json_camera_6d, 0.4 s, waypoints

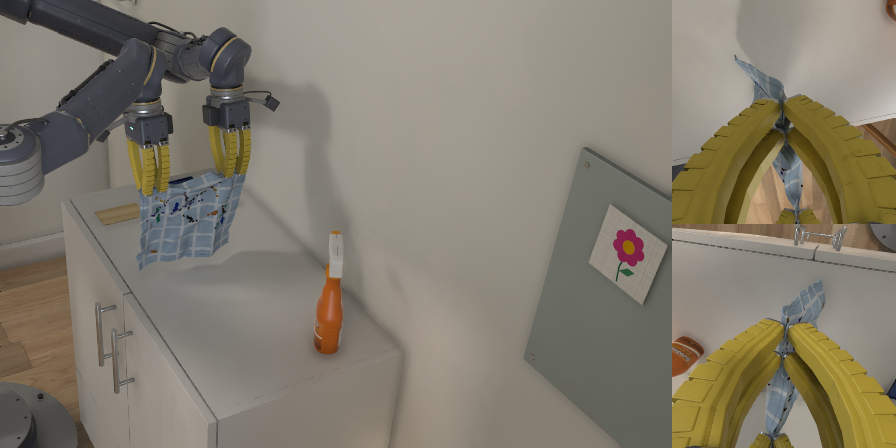R -351 -65 1666, 1 92 39, -54 -32 78, 0. L -209 -103 1751, 1 92 39, 54 32 -78, 0. Camera 1907, 9 -84 -54
{"right": {"position": [-0.351, -0.065, 1.666], "rotation": [-0.839, 0.219, -0.497, -0.543, -0.322, 0.775], "gripper": 0.000}, "left": {"position": [-0.209, -0.103, 1.751], "rotation": [0.840, -0.219, 0.496, 0.542, 0.323, -0.776], "gripper": 0.000}}

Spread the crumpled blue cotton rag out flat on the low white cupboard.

{"right": {"position": [-0.345, -0.028, 1.673], "rotation": [-0.841, 0.225, -0.493, -0.539, -0.260, 0.801], "gripper": 0.000}, "left": {"position": [-0.204, -0.066, 1.757], "rotation": [0.842, -0.218, 0.494, 0.538, 0.256, -0.803], "gripper": 0.001}}
